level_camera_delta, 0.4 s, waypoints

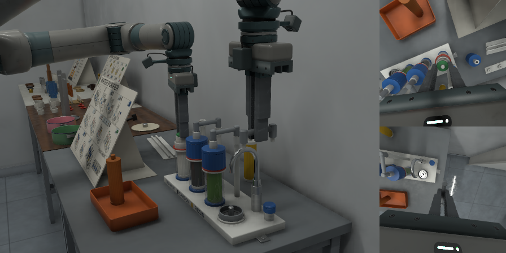R 118 214 696, 0 100 0, 44 0 -90, 10. L -33 307 1050, 0 100 0, -21 0 98, 34. Base. Camera 468, -1 27 96, 100 4 0

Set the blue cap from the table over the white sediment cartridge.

R500500500500500500491 L500501499500500500512 B500500500
